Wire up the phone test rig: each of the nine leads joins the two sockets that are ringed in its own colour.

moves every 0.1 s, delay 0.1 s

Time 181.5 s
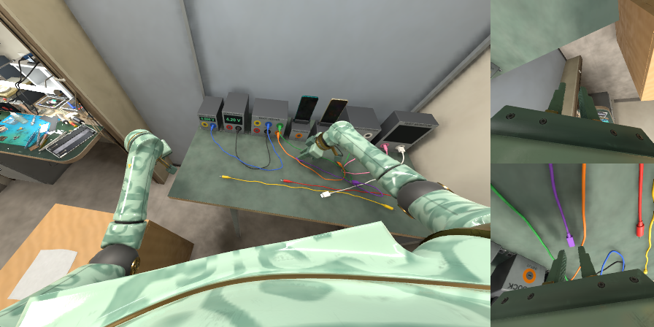C557 R566655361465591520451500413024e604589282 L414635341467587538425500434026e430606251 E489557

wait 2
R501509500
R501519500
R500520500
R500515500
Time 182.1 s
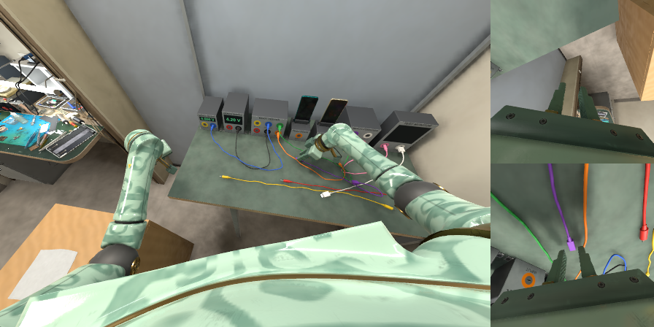C557 R566659361465591520451500413024e602590283 L414635341467587538425500434026e430606251 E489557

R500508500
R500503499500501500497
R500504499500501499494
R501503500
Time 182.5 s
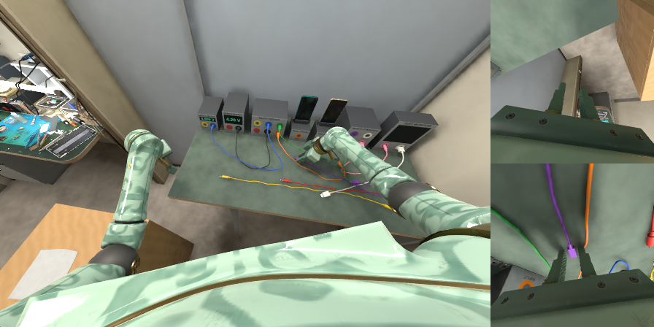C557 R566663362464591520450500413021e600591284 L414635341467587538425500434026e430606251 E489557

R501503501500500499482
hold
hold
hold
